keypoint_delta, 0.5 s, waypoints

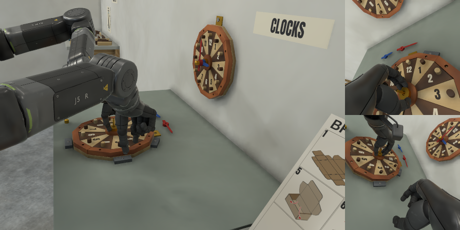R -83 332 595, 0 100 0, 31 0 95, 23, tips 15 20 125, 15 73 125, 7 43 74, -10 40 66, -21 39 60. L -172 404 835, -1 100 0, -66 0 -75, 22, tips 16 -28 124, 23 -64 125, 6 -66 125, -10 -40 65, -21 -39 59. Base. Camera 455, 2 39 92, 100 -5 0

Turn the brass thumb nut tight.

R500500500497500496500500505t500500500i500500500m500501499r500500500l499501499 L499499499504501538497501464t501473490i499512496m499514494r500500494l501500495 B500501500
